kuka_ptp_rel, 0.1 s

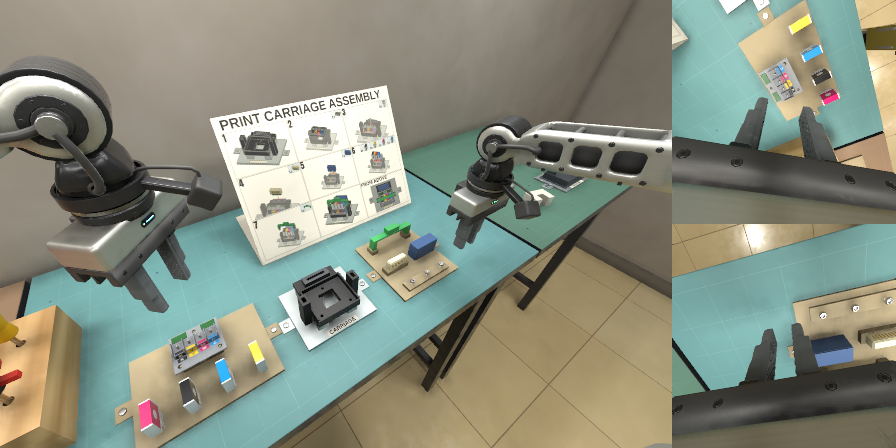R joints 91 70 -102 95 -90 80 -171, 435 -396 64, -1 0 -100, -26 97 0, 19. L joints 109 35 -101 112 -75 85 -41, 383 104 176, 0 0 -100, -90 44 0, 37. Torso joints 421. Base. Camera 121 -26 454, 73 -23 -65, -30 -95 0

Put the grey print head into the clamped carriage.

L: PTP_REL {A1 -0.95, A2 0.21, A3 -0.99, A4 0.02, A5 -1.14, A6 -1.01, A7 3.91}
